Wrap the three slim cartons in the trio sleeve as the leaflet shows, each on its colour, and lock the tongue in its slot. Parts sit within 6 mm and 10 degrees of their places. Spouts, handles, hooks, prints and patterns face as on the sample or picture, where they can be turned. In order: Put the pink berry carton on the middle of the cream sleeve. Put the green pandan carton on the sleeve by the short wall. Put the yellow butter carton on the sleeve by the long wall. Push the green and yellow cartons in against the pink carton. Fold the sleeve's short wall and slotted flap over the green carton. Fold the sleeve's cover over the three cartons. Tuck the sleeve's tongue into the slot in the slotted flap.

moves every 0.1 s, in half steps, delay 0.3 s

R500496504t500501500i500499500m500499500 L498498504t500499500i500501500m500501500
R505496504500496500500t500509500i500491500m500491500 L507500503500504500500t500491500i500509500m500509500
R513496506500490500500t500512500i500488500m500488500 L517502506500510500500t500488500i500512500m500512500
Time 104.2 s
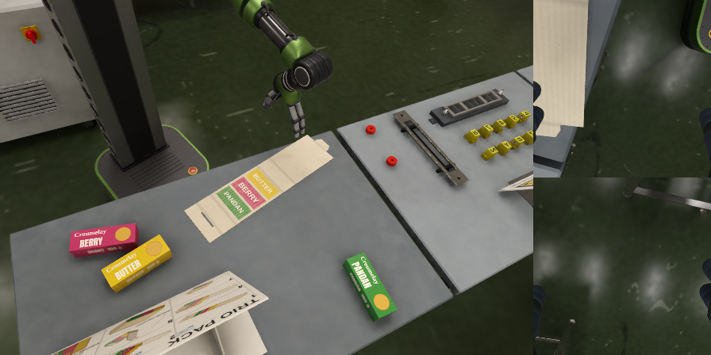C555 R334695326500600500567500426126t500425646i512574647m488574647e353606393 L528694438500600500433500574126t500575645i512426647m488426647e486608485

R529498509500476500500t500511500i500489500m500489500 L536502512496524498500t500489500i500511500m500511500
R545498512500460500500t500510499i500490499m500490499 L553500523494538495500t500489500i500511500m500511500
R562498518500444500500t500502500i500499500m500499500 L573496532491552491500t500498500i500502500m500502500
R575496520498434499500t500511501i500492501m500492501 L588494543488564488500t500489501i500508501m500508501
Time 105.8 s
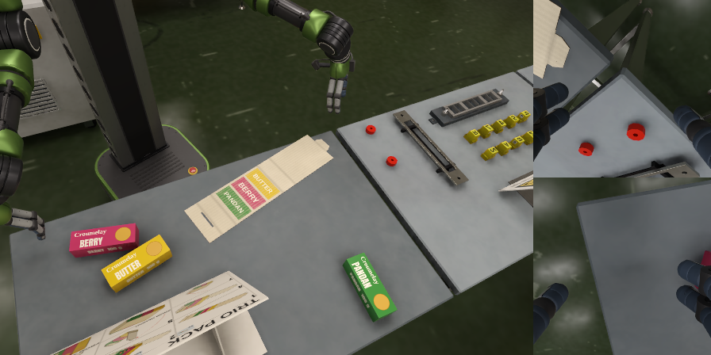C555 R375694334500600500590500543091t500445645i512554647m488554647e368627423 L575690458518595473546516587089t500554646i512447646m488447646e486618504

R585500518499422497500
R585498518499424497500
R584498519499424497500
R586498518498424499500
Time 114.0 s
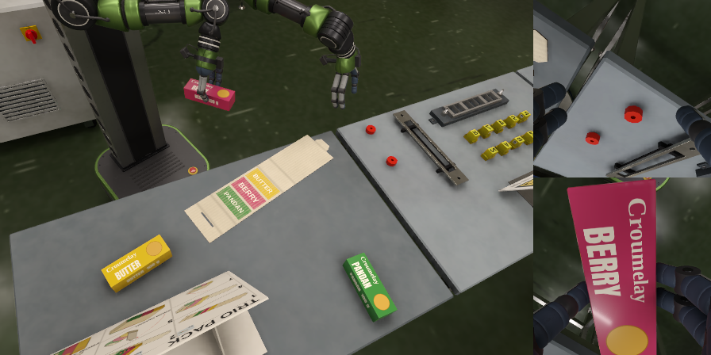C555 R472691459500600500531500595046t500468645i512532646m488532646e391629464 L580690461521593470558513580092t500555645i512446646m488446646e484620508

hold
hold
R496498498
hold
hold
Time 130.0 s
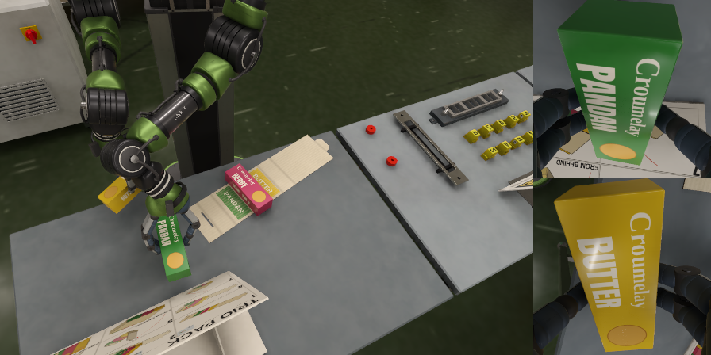C555 R428693375518593469576467444046t500468645i512531646m488531646e404632464 L462692333502590456595512528047t500532645i512468646m488468646e493622422

R503494528493426530500
R501492527494426528500
R501494527494432526500
R500494524496440522500
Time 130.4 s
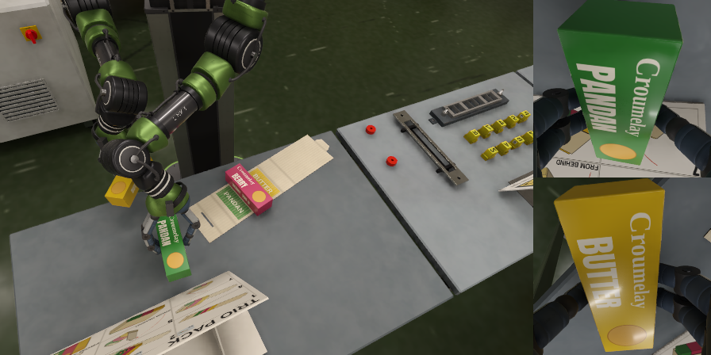C555 R427692380513596473598484490046t500468645i512531646m488531646e396630468 L462692333502590456595512528047t500532645i512468646m488468646e493622422

R502496519497454516500
R504496511499468511500
R504496506499484506500
hold
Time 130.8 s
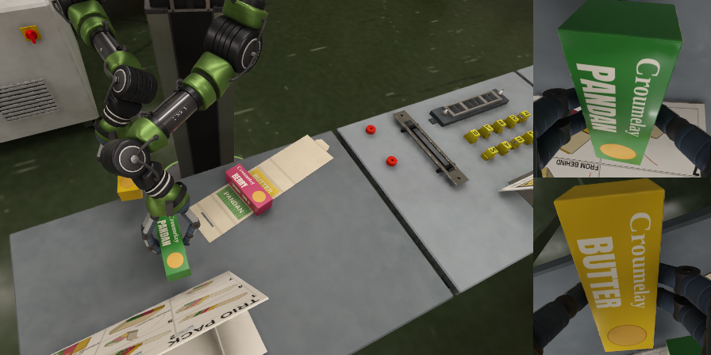C555 R427691384509596475596498527046t500468645i512531646m488531646e389627471 L462692333502590456595512528047t500532645i512468646m488468646e493622422

hold
R501498503
hold
hold
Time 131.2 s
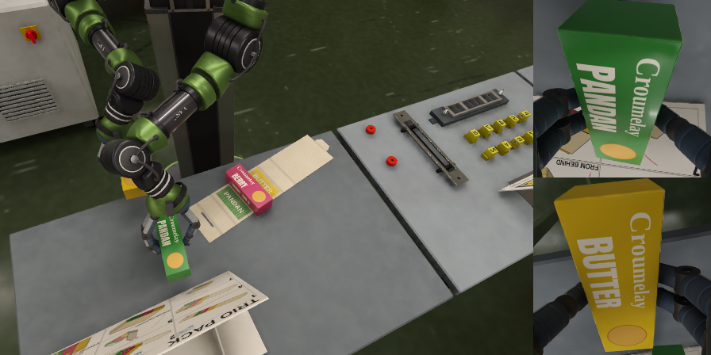C555 R428691384508597476594501534046t500468645i512531646m488531646e388627472 L462692333502590456595512528047t500532645i512468646m488468646e493622422

hold
hold
R504498502 L504498502
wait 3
B499500501
B494498509
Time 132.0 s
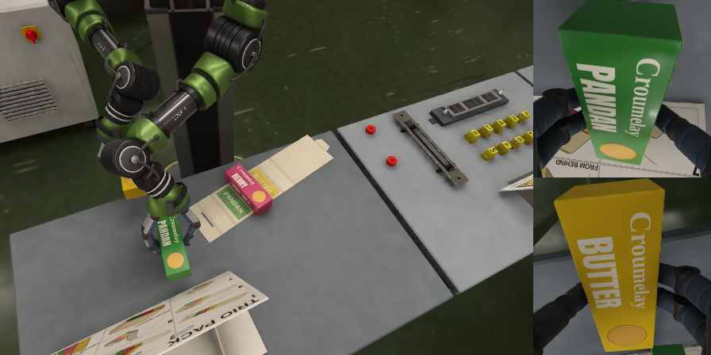C555 R428691384508597476594501533046t500468645i512531646m488531646e388627472 L462692333502590456595512528047t500532645i512468646m488468646e493622422

B483494525
B471489543
B462486557
B456483565
B454482568
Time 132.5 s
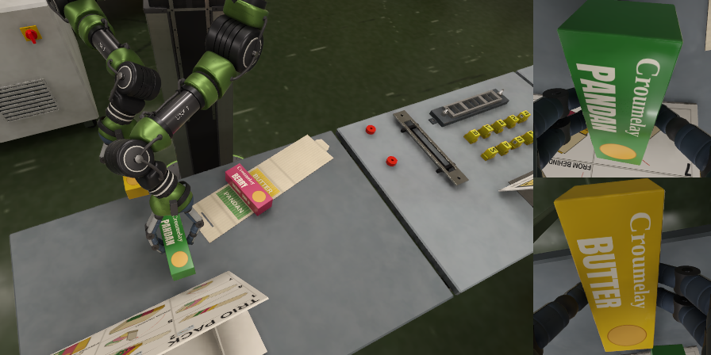C555 R429691385509597476593501536046t500468645i512531646m488531646e386627472 L465692335503590457594512531047t500532645i512468646m488468646e493622426

B456482566
B462485558
B471489545
B482493529
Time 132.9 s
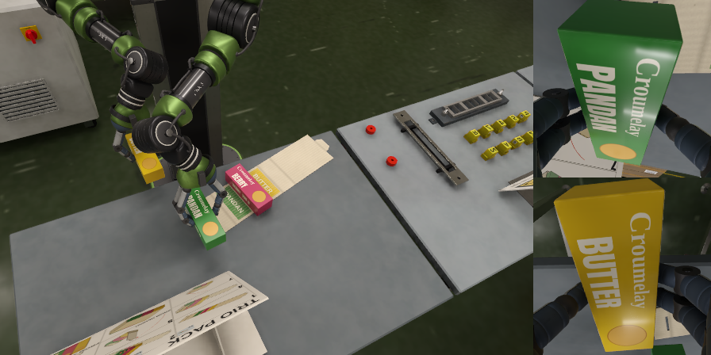C555 R434691398513597478585501552046t500468645i512531646m488531646e377627474 L479692355511590457587512547047t500532645i512468646m488468646e490623448

Rt500509499i500490498
hold
hold
hold
